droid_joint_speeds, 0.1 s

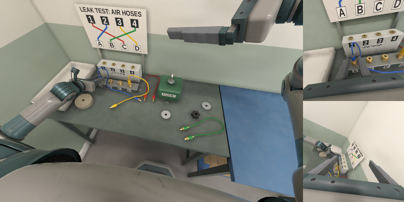R joints 76 26 -26 143 -110 87 18, 473 -2 1295, 51 81 -29, 83 -38 41, 128. L joints -10 57 0 128 -157 51 40, 588 447 880, 86 -2 -50, -2 -100 0, 34. Torso joints 682. Camera 126 17 1397, 56 12 -82, 20 -98 0

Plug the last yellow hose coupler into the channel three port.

[0.00, 0.00, 0.00, 0.00, -0.01, 0.00, 0.00, 0.00, -0.10, 0.04, 0.12, 0.11, 0.03, 0.05, 0.03, 0.74, 0.001]
